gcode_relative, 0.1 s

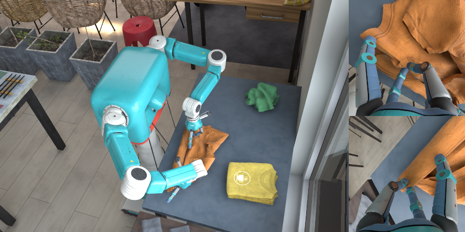R 299 -320 40, -57 0 -82, 82 0 -57, 0, tips 0 -6 125, 75 0 122, 0 5 128, -85 0 117. L 309 -17 45, 0 0 -100, 100 -1 0, 0, tips 0 9 122, 80 0 120, 0 -4 125, -85 0 117. Base. Camera 697 -1001 1369, -30 60 -74, 94 32 -12

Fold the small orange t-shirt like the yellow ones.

T2 G91 G1 X7.2 Y-0.3 Z0.2
T2 M100 (index) -2.2 0.0 1.4
